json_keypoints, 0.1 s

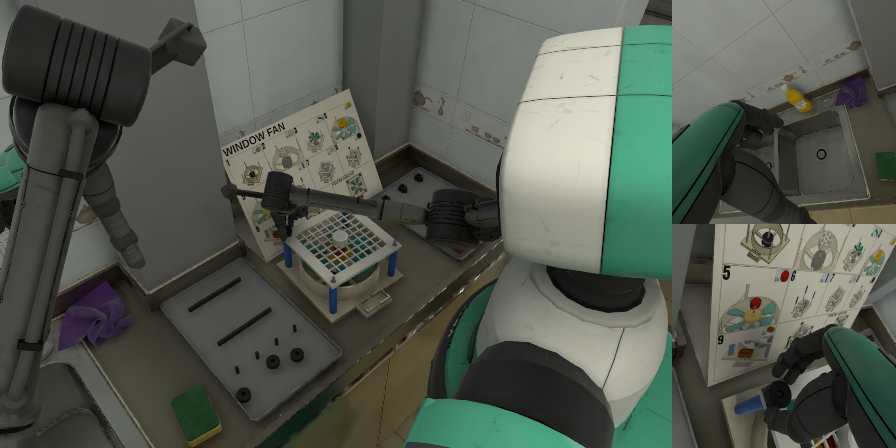R 569 -325 910, 2 1 -100, 37 -93 0, 30, tips 13 23 125, 24 67 125, 6 68 125, -10 42 56, -22 41 51. L 424 173 1387, 0 0 -100, -100 0 0, 96, tips 15 12 123, 21 -106 124, 4 -106 125, -13 -107 122, -28 -104 102. Base. Camera 59 356 1719, 35 -64 -69, -87 -49 1
{"right": {"points": [567.1, -326.3, 1030.4, 560.0, -301.9, 910.5, 578.4, -348.1, 910.4], "thumb": [13.5, 22.7, 124.6], "index": [24.0, 66.9, 125.1], "middle": [6.3, 68.0, 124.8], "ring": [-10.0, 41.6, 55.8], "little": [-22.3, 41.1, 50.6]}, "left": {"points": [424.5, 173.3, 1506.6, 366.3, 172.9, 1386.7, 482.3, 173.0, 1386.5], "thumb": [15.1, 12.0, 123.1], "index": [21.1, -105.7, 124.2], "middle": [4.0, -106.2, 125.3], "ring": [-12.5, -106.9, 121.6], "little": [-28.1, -104.4, 102.2]}, "base": [0.0, 0.0, 0.000]}

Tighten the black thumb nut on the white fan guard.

{"right": {"points": [566.1, -325.8, 1030.4, 548.3, -308.1, 910.4, 587.0, -340.3, 910.4], "thumb": [14.5, 23.2, 124.6], "index": [24.0, 68.8, 125.1], "middle": [6.3, 68.8, 124.8], "ring": [-10.0, 41.1, 59.8], "little": [-21.3, 39.6, 54.1]}, "left": {"points": [423.8, 172.6, 1507.0, 365.8, 172.4, 1387.0, 481.8, 172.4, 1386.9]}, "base": [-0.2, 0.0, 0.000]}
